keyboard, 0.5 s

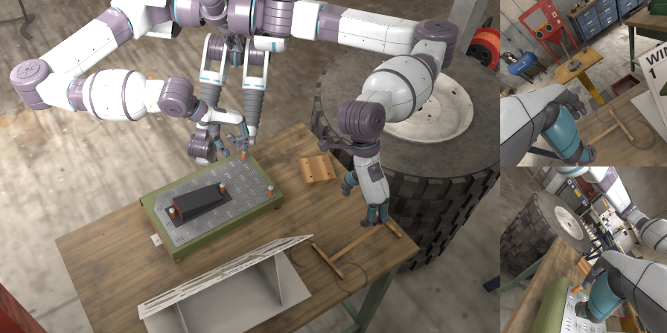R -49 1128 940, 20 93 -30, 95 -11 31, 18, tips 21 33 153, 22 89 155, 9 54 93. L 271 1049 686, -9 99 15, -52 -17 84, 68, tips 22 -13 153, 33 -102 155, 9 -102 154. Base. Camera 1255, 0 79 61, 100 0 0

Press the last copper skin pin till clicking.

R> r2 w1 x16 index 1 -6 0
